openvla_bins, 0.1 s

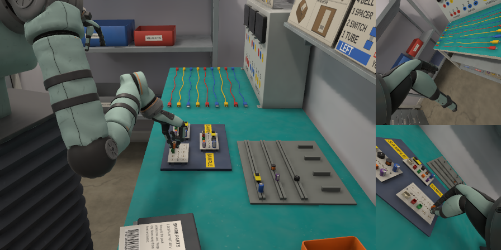R -40 56 957, 2 91 42, 100 -1 -3, 0, tips 13 33 105, 14 48 106, 6 37 59. L -352 -300 1271, 1 91 42, -39 39 -84, 81, tips 13 10 103, 18 -89 104, 3 -89 105. Base. Camera 511, -2 -91 -42

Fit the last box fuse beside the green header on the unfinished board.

128 131 130 128 128 128 2 128 128 128 128 128 128 128 128 128 128 128 128 128 128 128 255 128 128 128 128 128 128 128 128 128 128 128 128
